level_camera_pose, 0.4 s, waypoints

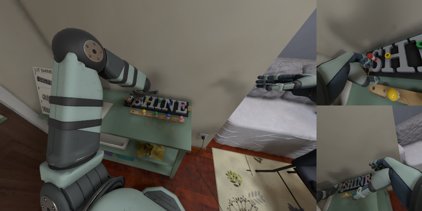R 304 172 252, -86 31 42, 50 26 83, 81, tips 13 -10 103, 18 89 104, 3 90 105, -11 90 102. L -117 474 497, 1 100 7, 47 6 -88, 35, tips 12 -15 104, 20 -63 105, 5 -64 106, -8 -34 56. Base. Camera 558, 0 72 69, 100 0 0
R576543313414531542550526583081t500500500i500500500m500500500r500500500 L471619374501600507547506412035t500500500i500500500m500500500r500500500 B500500500

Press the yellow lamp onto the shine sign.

L477620361500600500540500408036t500501500m500499499
